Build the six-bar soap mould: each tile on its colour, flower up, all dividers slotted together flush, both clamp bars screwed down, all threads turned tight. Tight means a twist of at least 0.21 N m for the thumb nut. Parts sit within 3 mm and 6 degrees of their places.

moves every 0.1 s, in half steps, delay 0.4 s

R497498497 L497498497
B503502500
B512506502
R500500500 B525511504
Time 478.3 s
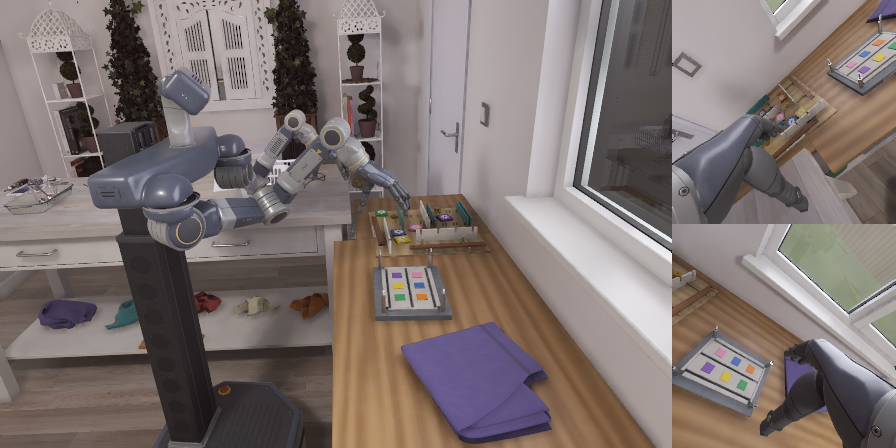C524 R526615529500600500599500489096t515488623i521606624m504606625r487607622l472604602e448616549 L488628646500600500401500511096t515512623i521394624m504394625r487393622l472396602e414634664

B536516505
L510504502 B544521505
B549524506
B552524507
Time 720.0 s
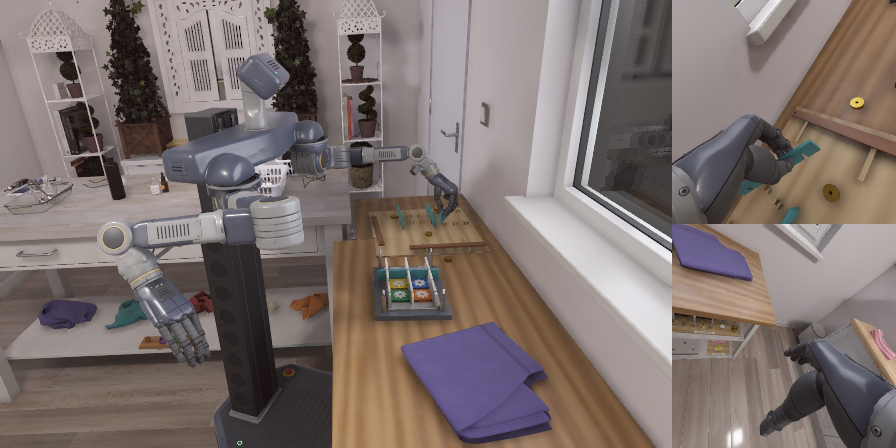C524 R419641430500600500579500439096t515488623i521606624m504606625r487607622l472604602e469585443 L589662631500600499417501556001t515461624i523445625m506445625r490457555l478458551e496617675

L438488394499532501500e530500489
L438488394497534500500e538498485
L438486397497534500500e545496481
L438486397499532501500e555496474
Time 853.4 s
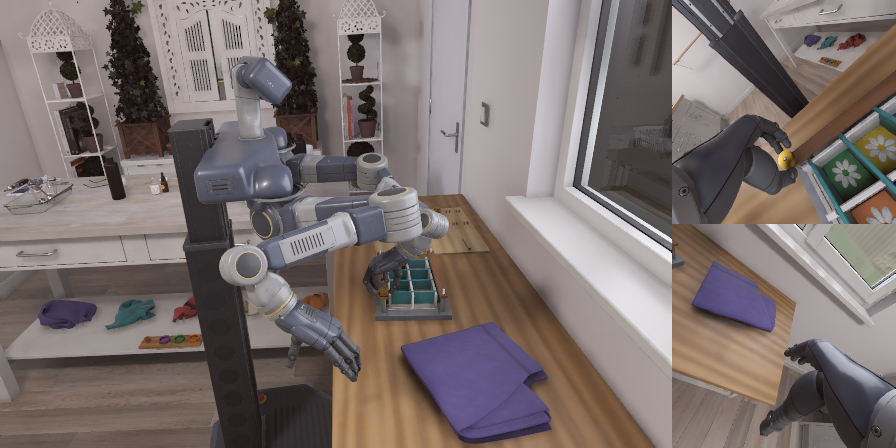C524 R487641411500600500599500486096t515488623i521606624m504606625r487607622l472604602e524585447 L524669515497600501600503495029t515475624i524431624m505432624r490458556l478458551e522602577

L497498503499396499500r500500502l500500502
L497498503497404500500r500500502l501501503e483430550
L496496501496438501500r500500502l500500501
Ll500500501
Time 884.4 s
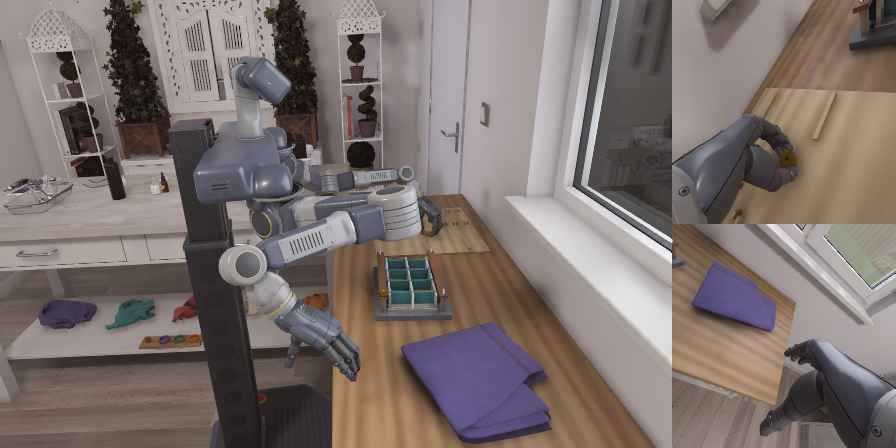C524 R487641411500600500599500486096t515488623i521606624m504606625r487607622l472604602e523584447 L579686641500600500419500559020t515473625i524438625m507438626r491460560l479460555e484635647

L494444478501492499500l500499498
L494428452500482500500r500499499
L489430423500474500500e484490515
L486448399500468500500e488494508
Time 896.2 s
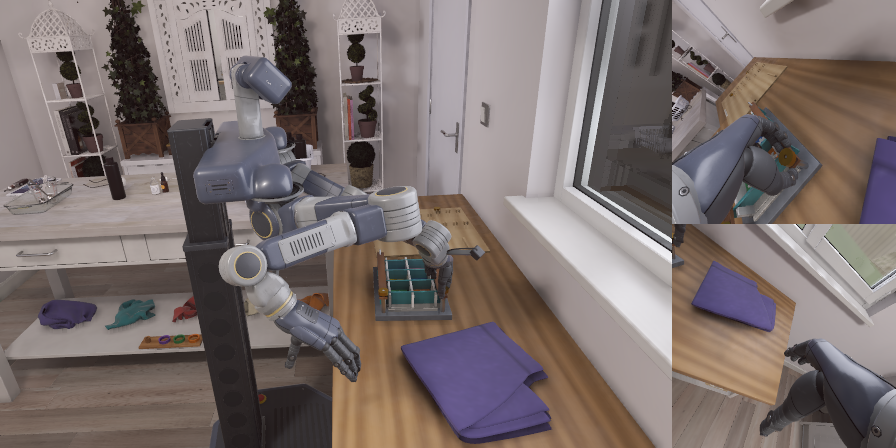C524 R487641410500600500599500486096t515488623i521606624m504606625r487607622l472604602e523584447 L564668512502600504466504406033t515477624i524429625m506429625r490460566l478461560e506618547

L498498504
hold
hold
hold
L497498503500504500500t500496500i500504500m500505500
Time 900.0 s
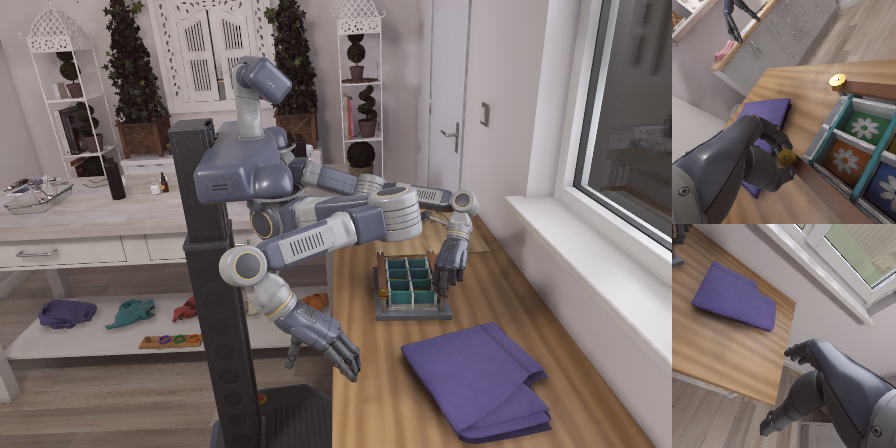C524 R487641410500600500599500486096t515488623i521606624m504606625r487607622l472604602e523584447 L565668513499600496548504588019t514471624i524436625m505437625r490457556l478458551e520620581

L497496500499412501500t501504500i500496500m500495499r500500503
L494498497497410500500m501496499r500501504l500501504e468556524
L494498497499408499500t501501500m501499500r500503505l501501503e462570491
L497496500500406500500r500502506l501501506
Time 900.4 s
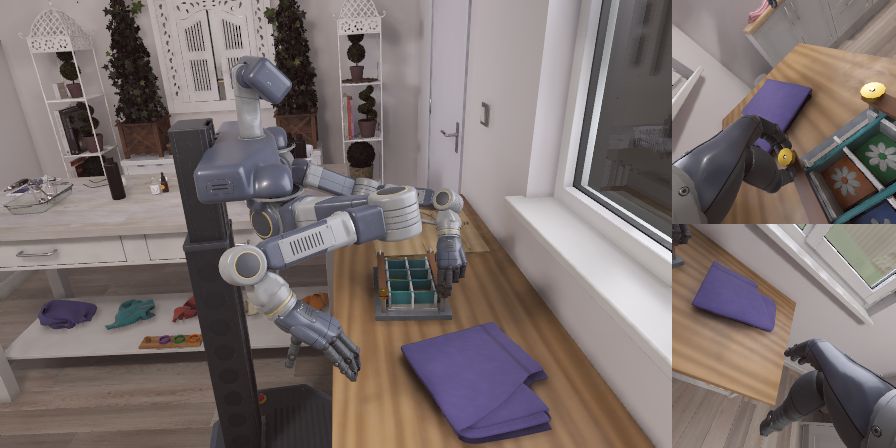C524 R487641411500600500599500486096t515488623i521606624m504606625r487607622l472604602e523584447 L565668513500600497506503600026t514473624i524433626m506433626r490457556l478458551e518627595

L499496501500404500500i500501500m500501500
L499498501500402500500m500501500l500501504
L497500500500398500500r500500502l500500502
L499498499503394500500
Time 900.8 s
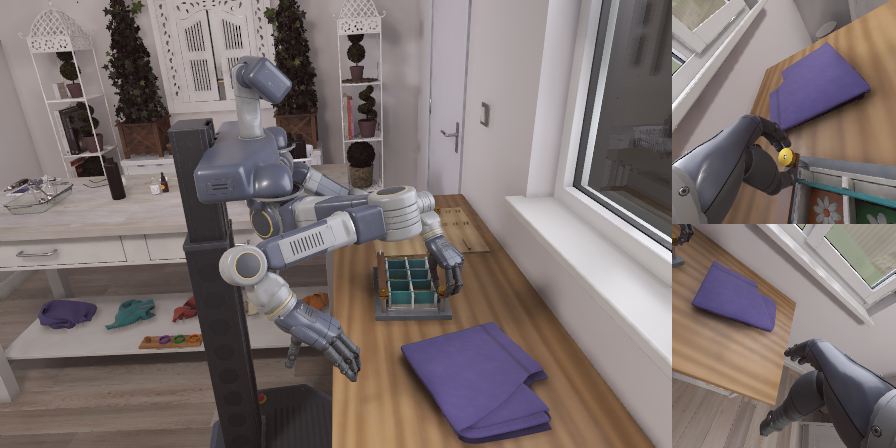C524 R487641410500600500599500486096t515488623i521606624m504606625r487607622l472604602e523584447 L564668513502600497441504581033t514477624i524429625m506428625r490459561l478460554e511639601

L499498499503394500500
L497498500503394500500
L496498501503396500500e498454391
L496498501501398501500
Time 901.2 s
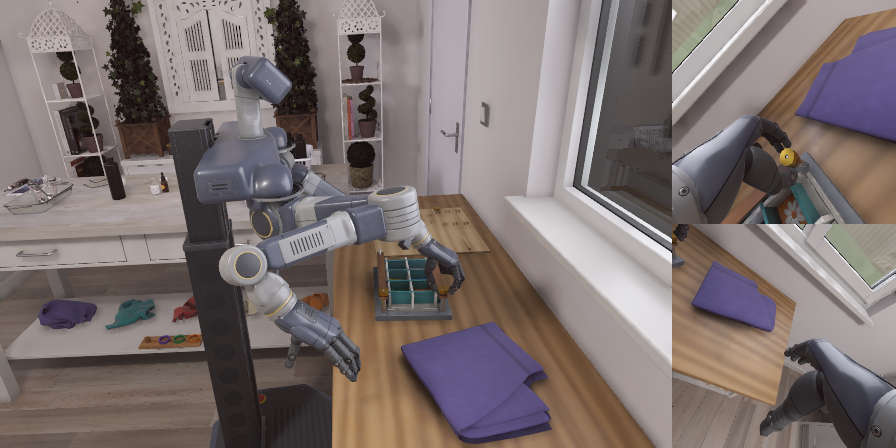C524 R487641410500600500599500486096t515488623i521606624m504606625r487607622l472604602e523584447 L565668513504600499400504508032t515477624i524430625m506430625r490460566l478461559e510641587

L496498501501416501500
L494500500503438500500
L496498501501448499500
L497498503500450500500
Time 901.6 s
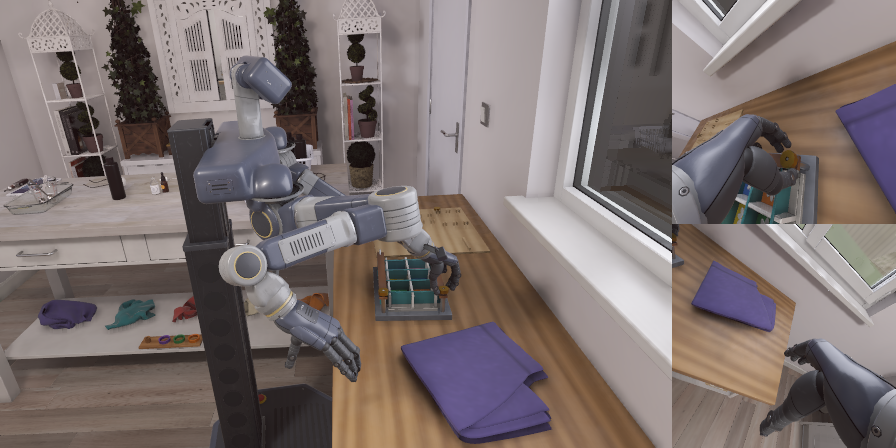C524 R487641410500600500599500486096t515488623i521606624m504606625r487607622l472604602e523584447 L565668513503600502418504442032t515477624i524430625m506430625r490460566l478461559e510636570

L496498501500464500500
hold
hold
L497500506500500500500
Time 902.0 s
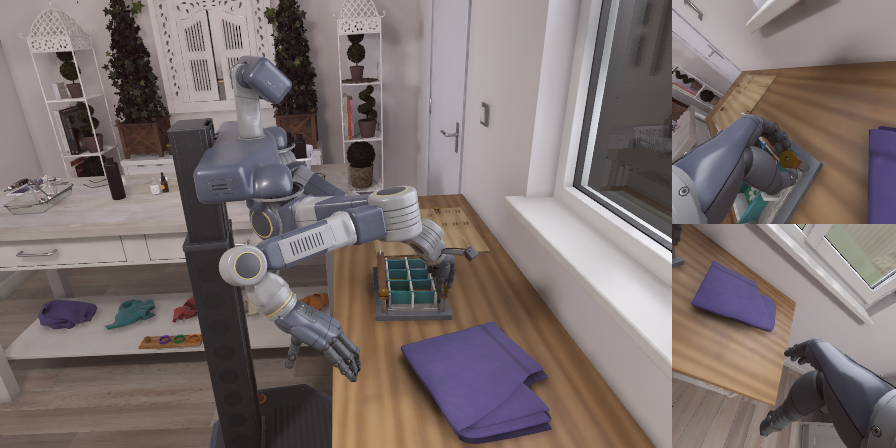C524 R487641410500600500599500486096t515488623i521606624m504606625r487607622l472604602e524584447 L565668513502600504455505411032t515477624i524430625m506430625r490460566l478461559e507625552

Li500501500m500501500
L498498504500502500500t500495500i500505500m500505500
L497500503499506499500i500505500
L497500503499516499500i500506500m500505500
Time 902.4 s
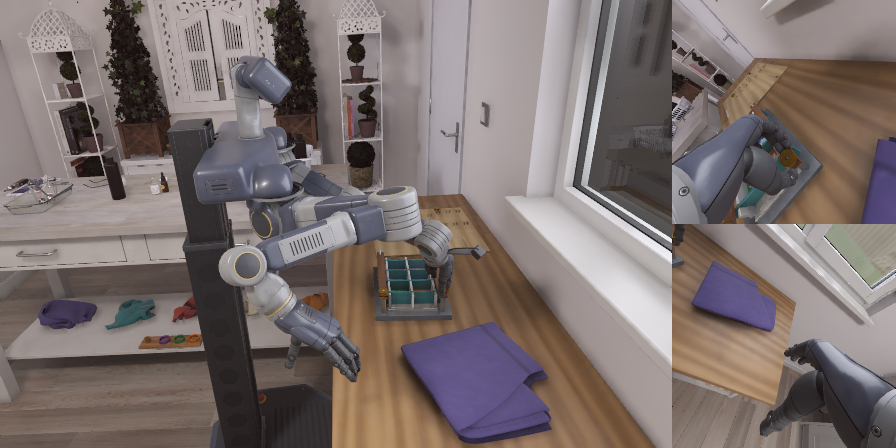C524 R487641410500600500599500486096t515488623i521606624m504606625r487607622l472604602e523584447 L564668512501600505466505406032t515477624i524430625m506430625r490460566l478461559e505618546

L498500504500528500500t500501500i500502500
L498500504500544500500t501490497i499505498m500504498r500500499
L498500504500560500500t502476492i498510496m499509495r500500497l501500498e519550572
L497500503500578500500t503466486i498516494m499514493
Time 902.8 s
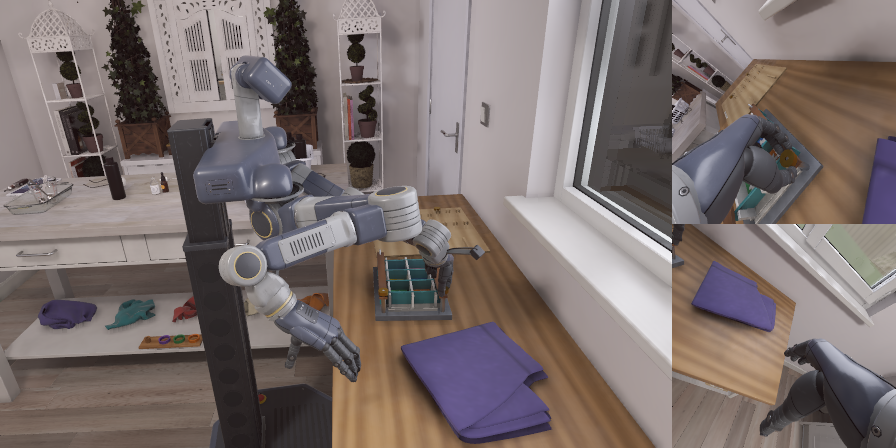C524 R487641410500600500599500486096t515488623i521606624m504606625r487607622l472604602e523584447 L564668513502600504462504407024t515473624i524434626m506434625r490460566l478461559e506620547

L497498506500592500500r500500497l501499497
L497498506500600500500m500514495r500500497
L498498504500606500500t502469487i497516494l500500498e502536606
L498498504500608500500m500513495r500500497l500500498
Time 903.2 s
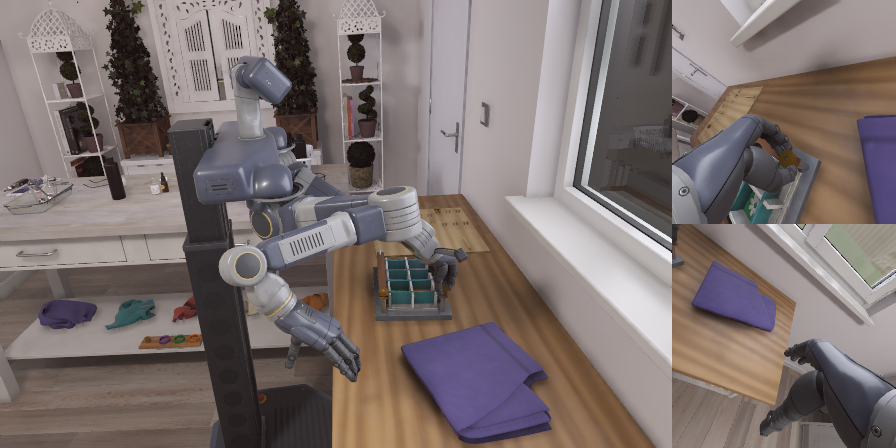C524 R487641410500600500599500486096t515488623i521606624m504606625r487607622l472604602e523584447 L565668513503600503430504429019t516471624i523437625m506437624r490460564l479461558e509630559

L500498503499608501500t501472489i496515495m500512495l500500498
L500498503499604501500t501474490i496514495r500499497l500499498e495508578
L498498504497600500500t500476491m500511495r500499497l500499498
L497498503499598499500t500478492i497513495m500510495l500499498
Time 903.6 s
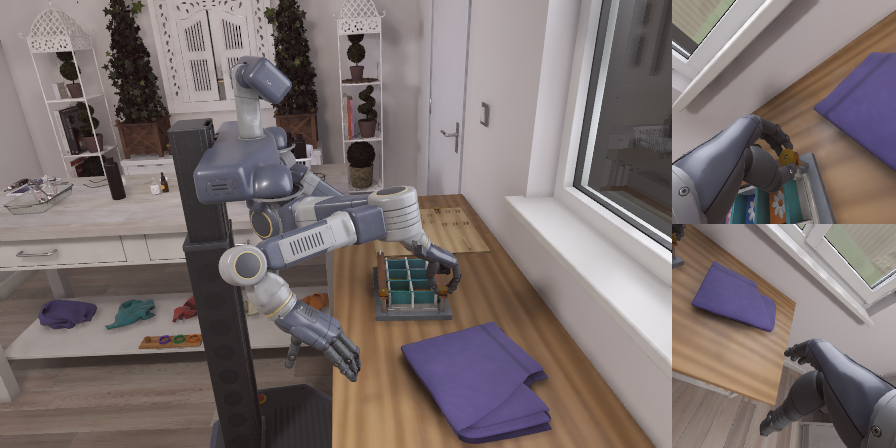C524 R487641410500600500599500486096t515488623i521606624m504606625r487607622l472604602e523584447 L564668513504600501400504498017t516470623i525437625m506438624r490460561l479460555e510640581

L497498503499596499500t500479493i498514496m500510496r500499498l500499498
L500498503499594501500
L500498503500594503500t501477492i498515495m500513495r500499499
L500500503499594501500
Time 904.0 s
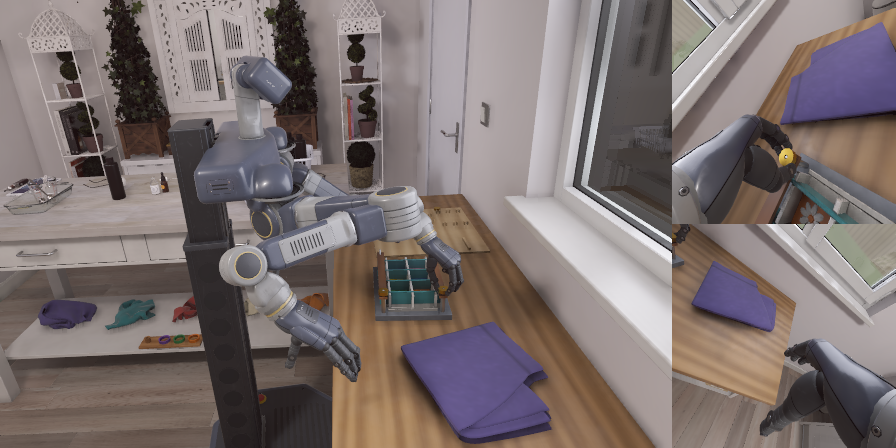C524 R487641410500600500599500486096t515488623i521606624m504606625r487607622l472604602e523584447 L564668513503600498434504575018t516469623i524436625m506436625r490459557l478459552e510642599

L499498501499584501500t501479492i497513495m500512495r500499499
L497498503500572500500
L497498503500564500500t502480493i497512496m499511495
L497498503499552501500t503479492
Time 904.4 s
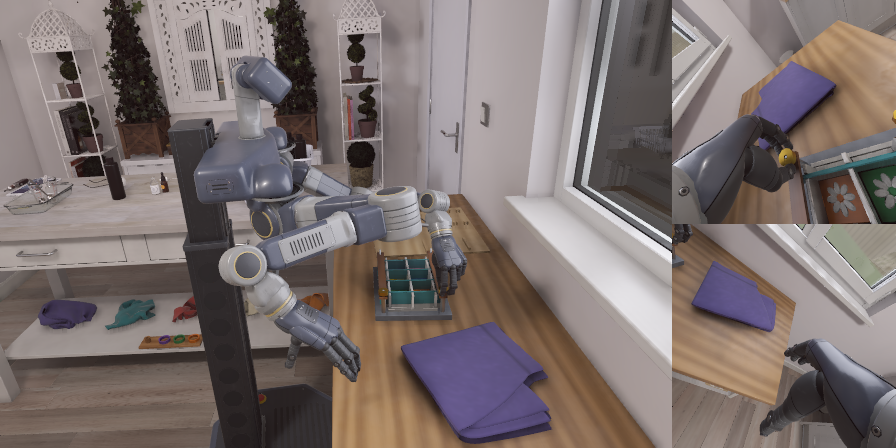C524 R487641410500600500599500486096t515488623i521606624m504606625r487607622l472604602e523584446 L565668513500600496500504600018t514469624i525437625m506436625r490458556l478458551e515634595

L497498503499528501500t504478492m499512495
Lt503483495i498510497m500509497
Lt503482494
L497496503501500499500t503479493i497512496m501511496
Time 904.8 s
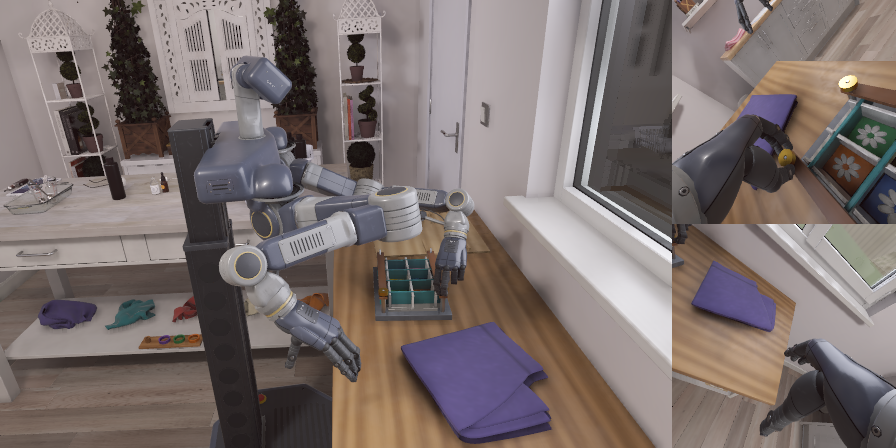C524 R487641410500600500599500486096t515488623i521606624m504606625r487607622l472604602e523584447 L565668513498600496547505588018t513470624i524437625m506436624r490457556l478458551e519622580

Lt504477492i497513496m500512495
L496498501500496500500t502486496i498508498m500508497
L496498501501484499500t500497500i500502500m500501500
L496498501501468499500t500501500i501499500m500498500e495528545
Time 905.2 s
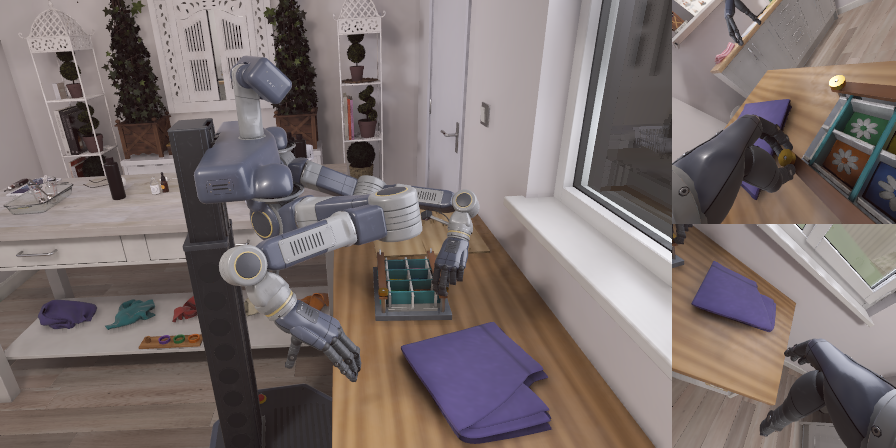C524 R487641410500600500599500486096t515488623i521606624m504606625r487607622l472604602e523584447 L565668513498600496550505586018t514470624i524437625m505436625r490457556l478458551e519621578

L496498501501446499500t500502500i501497500m500497500
L499498501499428499500t501503500i500496500m500496500
L497500500499418499500t501503500i500496500m500496500
L494498500497410500500t501503500m500498500r500500501e460572534
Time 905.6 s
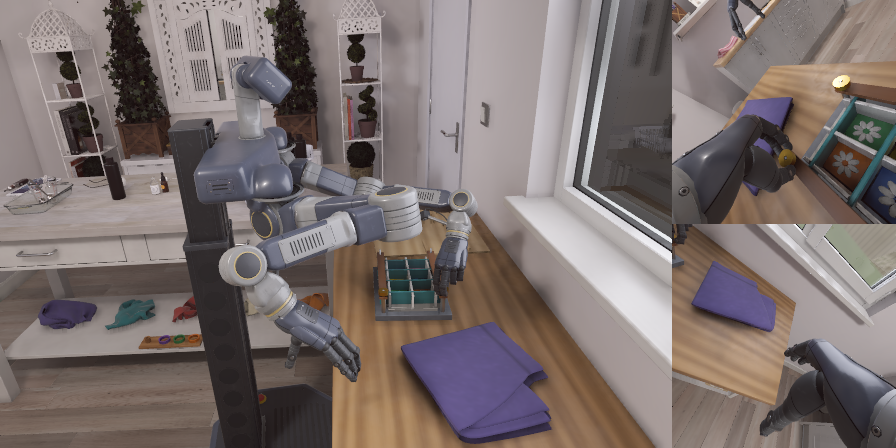C524 R487641410500600500599500486096t515488623i521606624m504606625r487607622l472604602e523584447 L564668513499600497539504592021t513472624i524436625m505435625r490457556l478458551e519625584

L494496500497406500500i499498500m500499500r500501502l500500503e456572511
L497496500499404499500t501502500m501499500r500502506l501502505
L499496501500402500500i499499500r500501504l501503505
L497498500500400500500r500501506l501502504
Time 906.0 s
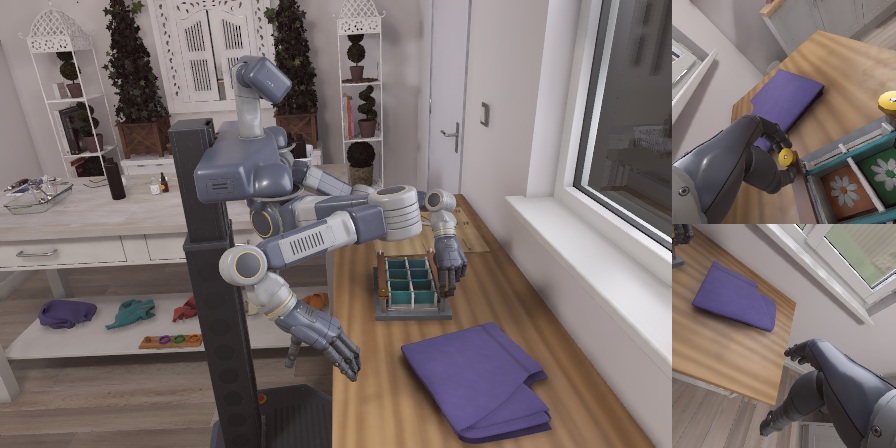C524 R487641411500600500599500486096t515488623i521606624m504606625r487607622l472604602e523584446 L564669513501600497488503599028t514474624i525432625m505431625r490457556l478458551e515634595

L497500500500396500500i500499500r500501505l500500503
L499500499501394499500l500500502
L499500499501394499500l500500502
L499498501501394499500r500500501e510466407
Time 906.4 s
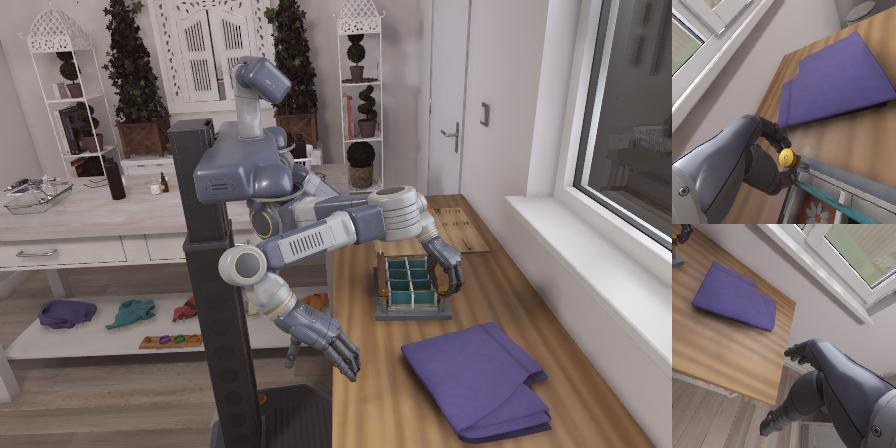C524 R487641410500600500599500486096t515488623i521606624m504606625r487607622l472604602e523584446 L564668513503600497425504566031t515476624i524430625m506430625r490459561l479461556e507645596

L497498503500394500500
L497498500500398500500
L497498500501406501500
L496496501503424500500
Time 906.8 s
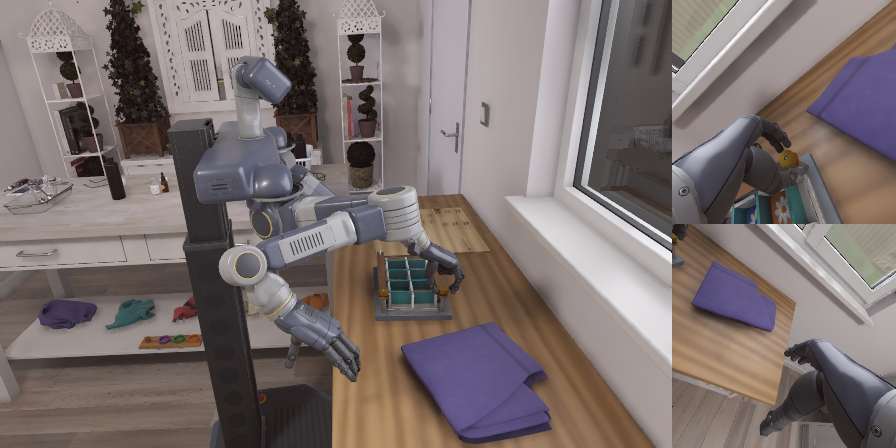C524 R487641410500600500599500486096t515488623i521606624m504606625r487607622l472604602e523584447 L565668512505600501402505482032t515477624i524430625m506430625r490460565l478461559e507643577

L496498501501442499500
L497498503500450500500
L497498503500452500500
L496498501500468500500
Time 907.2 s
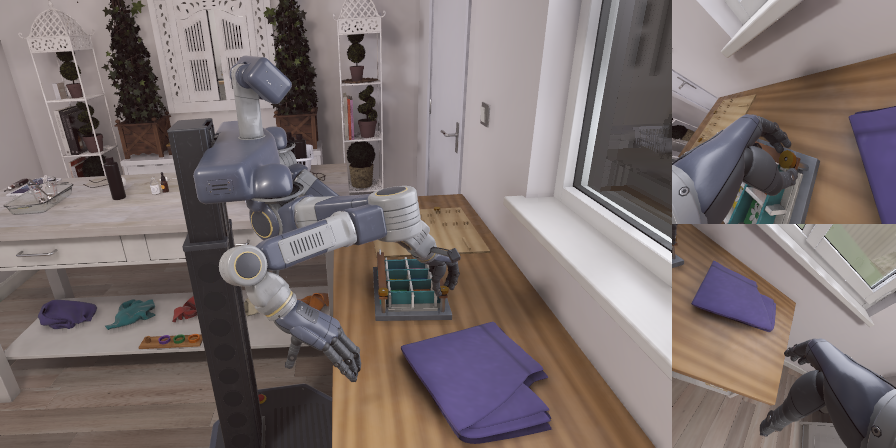C524 R487641410500600500599500486096t515488623i521606624m504606625r487607622l472604602e523584447 L565668512503600503432505427032t515477624i524430625m506430625r490460566l478461559e507635561

L494498503500488500500
hold
hold
hold
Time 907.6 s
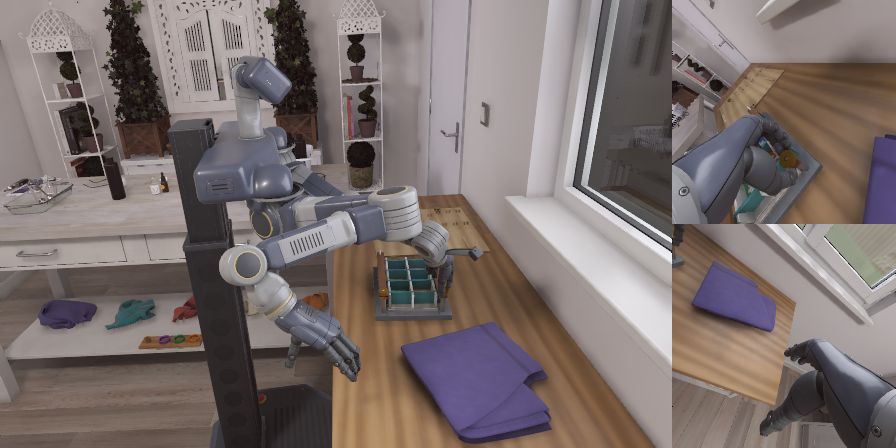C524 R487641410500600500599500486096t515488623i521606624m504606625r487607622l472604602e524584447 L565668512502600505463505407032t515477624i524430625m506430625r490460566l478461559e504622547

hold
L496500501
hold
hold
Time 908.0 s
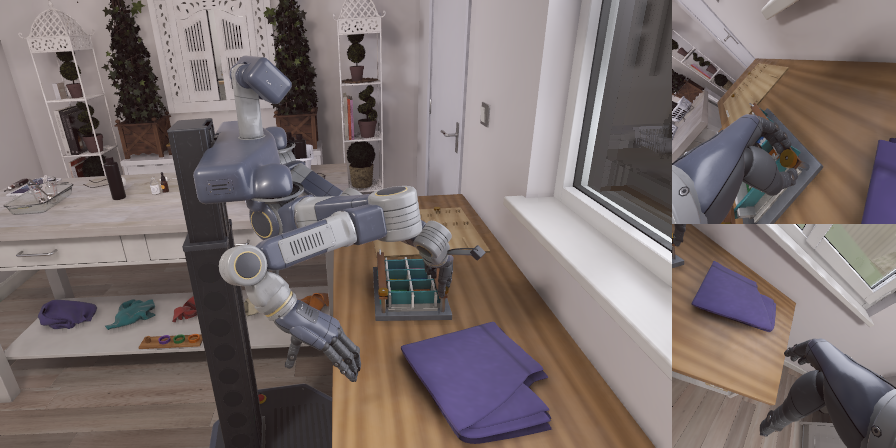C524 R487641411500600500599500486096t515488623i521606624m504606625r487607622l472604602e523584447 L565668513502600505466505406032t515477624i524430625m506430625r490460566l478461559e504619545

L497498503499504499500t500499500i500502500m500501500
L497498503497510500500t500496500i500505500m500504500
L498498504499520501500i500505500
L498500504500532500500t500496500i500505500m500504500
L497500503500550500500t500497500i500505500m500504500e514552557
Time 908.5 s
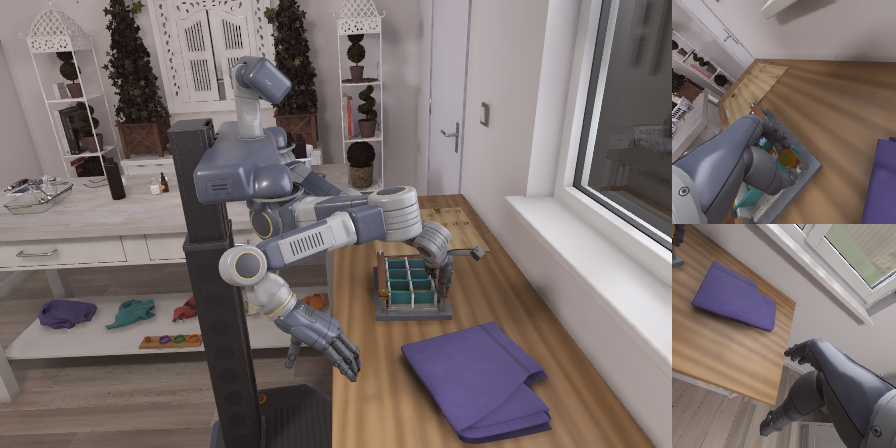C524 R487641410500600500599500486096t515488623i521606624m504606625r487607622l472604602e523584447 L564668512502600505466505406032t515477624i524430625m506430625r490460566l478461559e504619545

L497498503500568500500t500497500i500502500m500504500
L497500503500584500500t500495499i499503499m500502499
L497500503500596500500t501481494i498509497m500507497r500499498l501500498
L497498503500604500500t502469488i498515495m499512494r500500497
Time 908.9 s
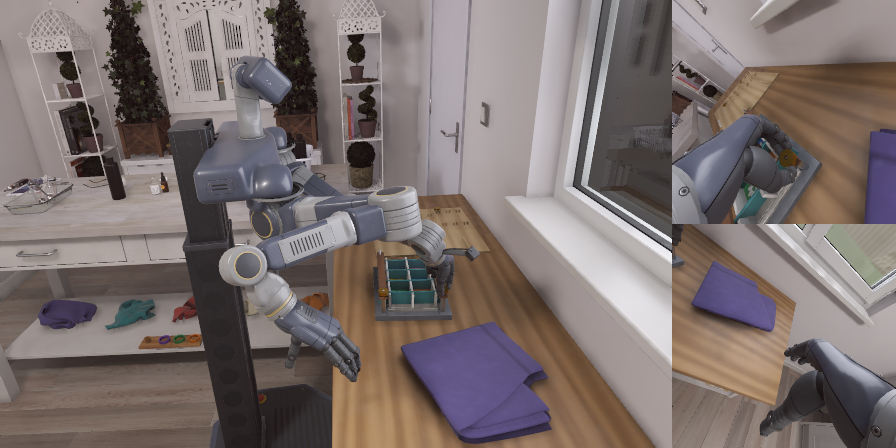C524 R487641410500600500599500486096t515488623i521606624m504606625r487607622l472604602e523584447 L565668512503600504447505415023t515473624i524435626m506434625r490460566l478461559e506630555

L497498503500606500500t502467486i498516494m499514494l501500497e497538600
L500498503499606499500i498518493m499516493r500500497
L500498503499606499500r500500497l500500498
L500496503500606500500t501470487i497517494l500500498
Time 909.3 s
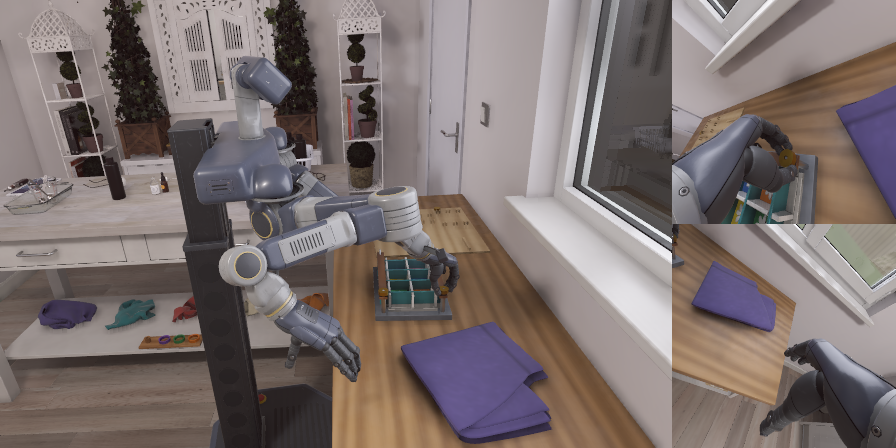C524 R487641410500600500599500486096t515488623i521606624m504606625r487607622l472604602e523584447 L564668512504600502410504457020t516472624i523436625m506436625r490460565l479461559e507640569

L499498501499604501500t501473489i496515495m500514494r500500497l500500498e509488551
L499498501497600500500t501475490i497514495l500499498
L500496503497598500500t501476491m500513495r499499497l500499498
L501498501499598501500t501478492i498513496m500512495l500499498
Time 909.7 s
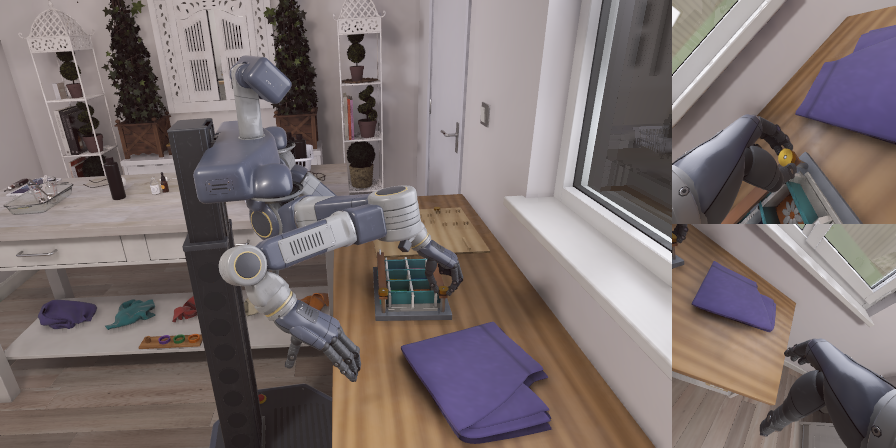C524 R487641411500600500599500486096t515488623i521606624m504606625r487607622l472604602e523584447 L564668512504600499407505536018t516469624i525437625m506436625r491460562l479461556e506647589

L500498500500598500500i497512496l500499498
L500498500500590500500t500480493m500511496r500499499
L500498500499578499500i498511496r500499499l500499499
L497498500499568499500m500510496
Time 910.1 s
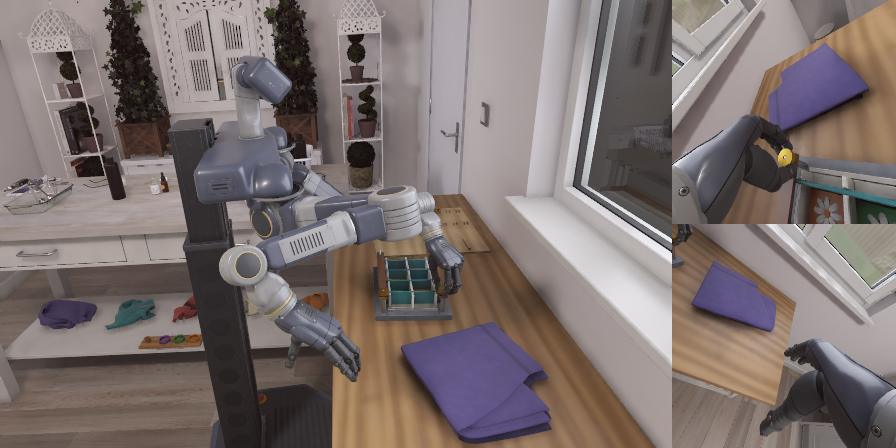C524 R487641410500600500599500486096t515488623i521606624m504606625r487607622l472604602e523584447 L564669513502600496467504594018t516469624i525437625m506436625r490459558l479460553e511641596

L497496500499558499500t500478493r500499499
L497496500500536500500
Lt501476491i498511496m499511495r500499499
L497496500499502499500
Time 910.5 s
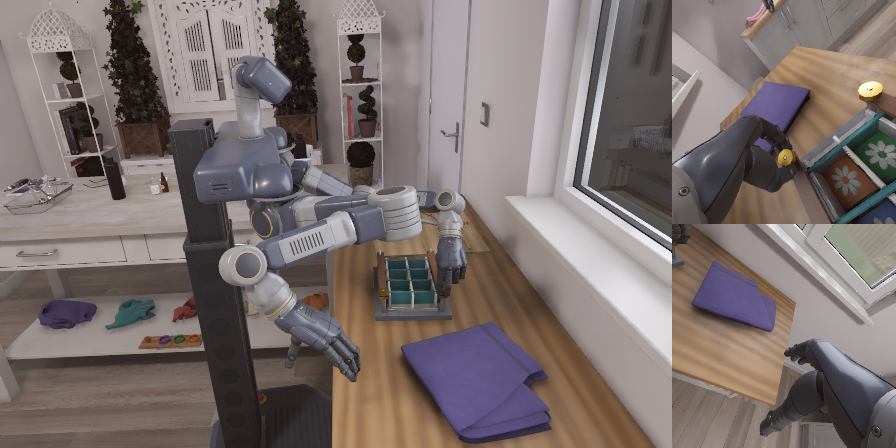C524 R487641410500600500599500486096t515488623i521606624m504606625r487607622l472604602e523584447 L564669513499600496524504597019t515470624i523437625m506436625r490459557l478459551e516631587

hold
Lt501475491i498512496
L496496498501498499500t501481494i499509498m500509497
L497496497501488499500t500493498i500503499m500503499
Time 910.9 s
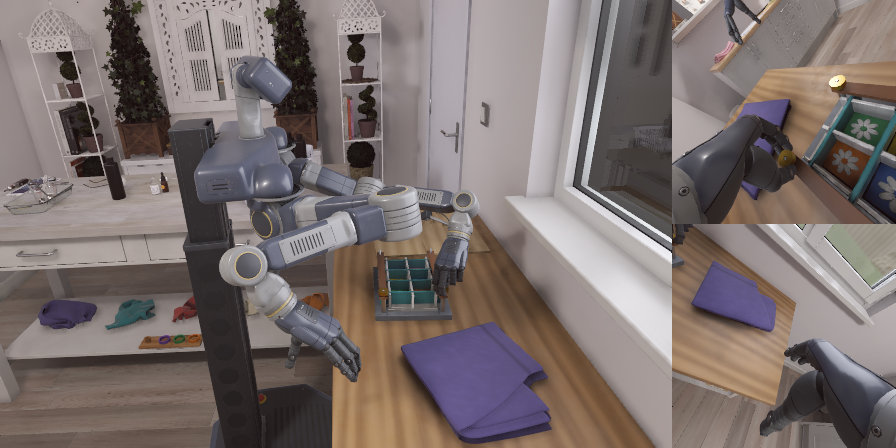C524 R487641410500600500599500486096t515488623i521606624m504606625r487607622l472604602e523584447 L564668513497600496550505587019t515471624i524438625m506436625r490458556l478458551e519622577

L497496497500474500500t500501500i500499500m500499500
L499496499501450499500t500501500i499497500m500498500
L499498499501430499500t500502500i499496500m500496500e480558570
L497500503499420499500t501502500i500495500m500495500
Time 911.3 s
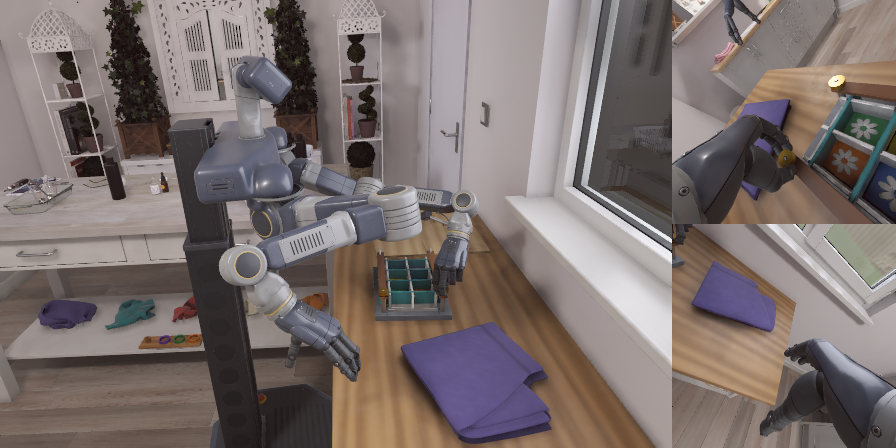C524 R487641410500600500599500486096t515488623i521606624m504606625r487607622l472604602e523584446 L564668513498600496550505587018t515471624i524438625m506436625r490457556l478458551e519622578

L496498501499412499500t501503500i500495500r500500503l501502502e464564549
L496498501499402499500r500501504l501503503e459564524
L497498500497398500500t500501500m500499500r500502507l500502505
L497496500497400500500i500499500r500501504
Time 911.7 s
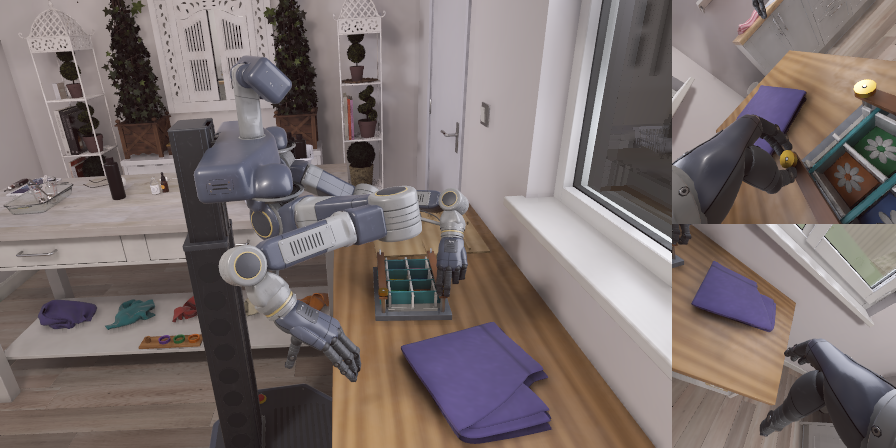C524 R487641410500600500599500486096t515488623i521606624m504606625r487607622l472604602e523584446 L565668512499600497517503599025t514474624i523435625m506434625r490457556l478458551e516632588

L497498500500398500500r500500504l500500502
L497500500500394500500r500500502l501500502
L499500501500394500500r500500502
L499498501503394500500r500500502
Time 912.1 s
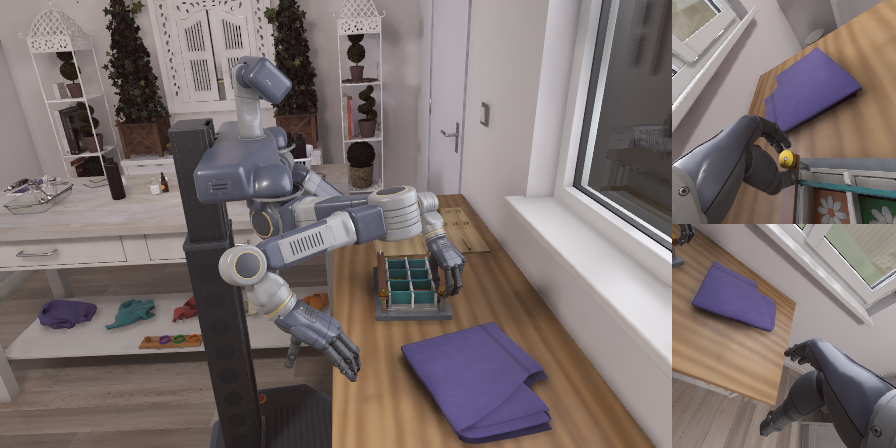C524 R487641410500600500599500486096t515488623i521606624m504606625r487607622l472604602e523584446 L564668512503600497448504585031t515477624i524430625m506431625r490459560l479461554e508645595

L499498501503394500500l500500502
L497498500501394499500r500501501e509454403
L497498500500398500500r500501501
L499498501500404500500
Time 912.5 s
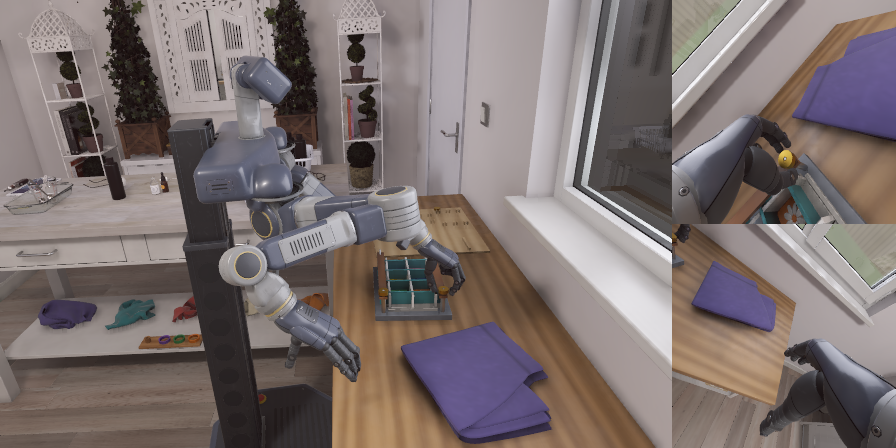C524 R487641410500600500599500486096t515488623i521606624m504606625r487607622l472604602e523584447 L564668512504600498403505524032t515477624i524430625m506430625r490459564l479461557e506648586

L496498501501424501500
L494498503501444501500
L497498503500452500500
L499498501500454500500
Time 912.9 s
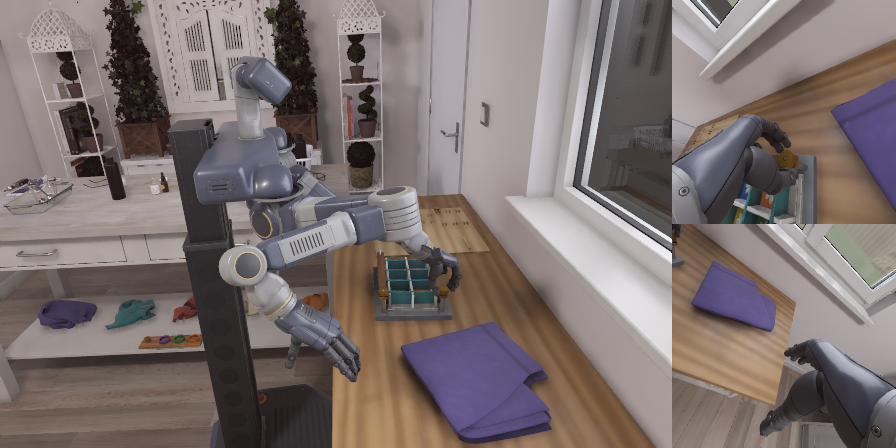C524 R487641410500600500599500486096t515488623i521606624m504606625r487607622l472604602e523584447 L565668512504600502415505447032t515477624i524430625m506430625r490460566l479461559e507639566

L497498503500464500500
L496500504500482500500
hold
L497498503
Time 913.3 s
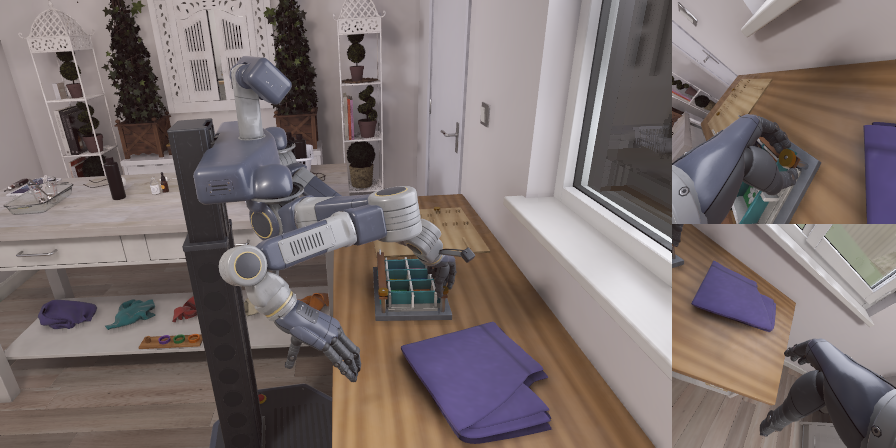C524 R487641410500600500599500486096t515488623i521606624m504606625r487607622l472604602e523584447 L565668512502600504450505413032t515477624i524430625m506430625r490460566l479461559e505627550

hold
L497498503
Lt500495500i500505500m501504500
L497500506499504499500
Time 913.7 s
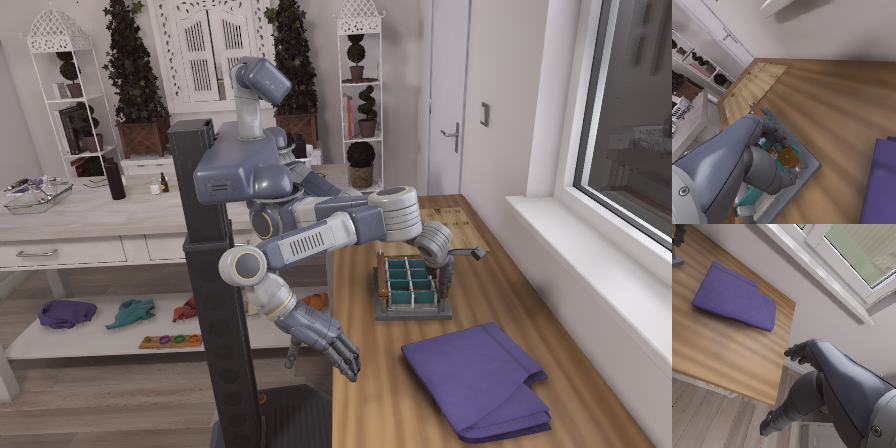C524 R487641410500600500599500486096t515488623i521606624m504606625r487607622l472604602e523584447 L564668512501600504466505406032t515477624i524430625m506430625r490460566l479461559e503619544

L498500507499512499500t500495500i500505500m500504500
L498500507500524500500t500496500i500505500m500499500
L498498504500538500500t500501500i500502500m499500500
L497500506500556500500t501490498i499504499m500504499r500500499
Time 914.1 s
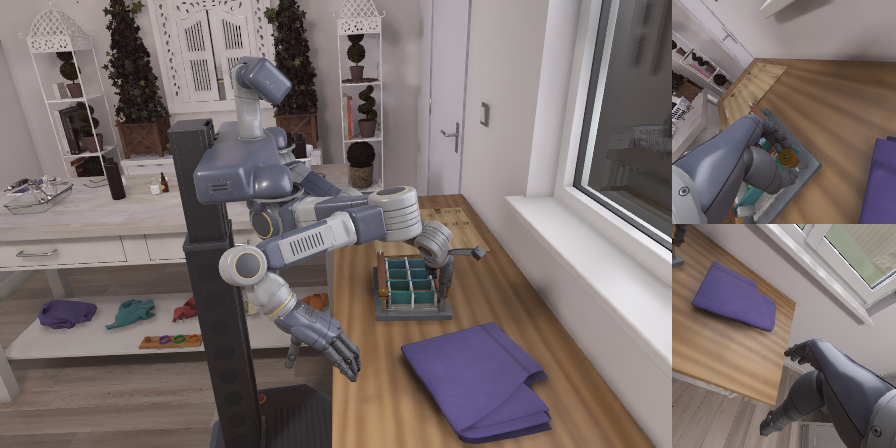C524 R487641410500600500599500486096t515488623i521606624m504606625r487607622l472604602e523584447 L565668512501600504465505406028t515475624i524432625m506432625r490460566l479461559e503619544

L496500504501574499500t501478492i499509496m500511496r500500497l500500498e511564577
L496498504501588499500t502466486i498515494m500515493l501500497
L497498506500598500500t502467486i498515494m499514494r500500497
L500498506500604500500t502468486i497516494m499515494r500500497l501499497
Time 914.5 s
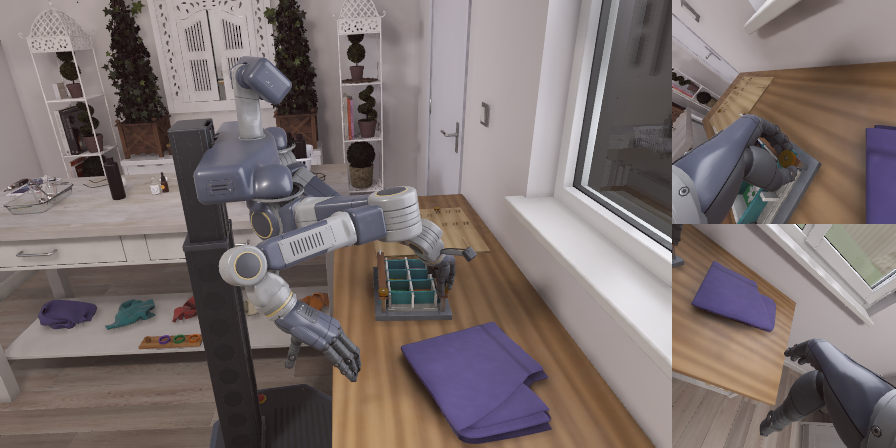C524 R487641410500600500599500486096t515488623i521606624m504606625r487607622l472604602e523584447 L565668512503600503444504417024t516473625i524436626m506433625r490460566l479461559e505628551

L500498506500606500500t501468486r500500497e497534598
L500498506500606500500t501469487r500500497l500500498
L500498506500606500500t500471488i498515495m499514494r500500497l500500498
L501498504500606500500t500473489m499513494l500500498
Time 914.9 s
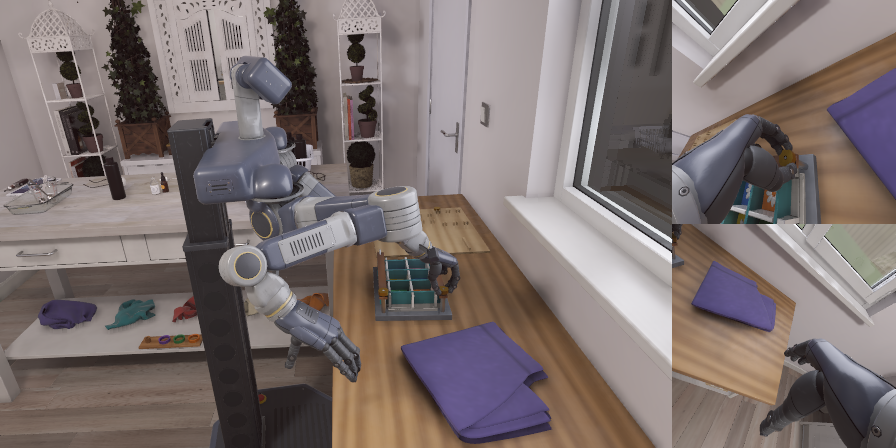C524 R487641410500600500599500486096t515488623i521606624m504606625r487607622l472604602e523584447 L564668512505600501402505482018t517470624i524437625m506436624r490460562l479461556e506645576

L501498504500604500500t499474490i498514496m499512495r500499498l500499498
L501498504499600499500t499476491i498513496
L501498504497598500500t499477492i498512496m500511496r499499499l500499499
L503498503499598501500t500478492r499499499l500499499
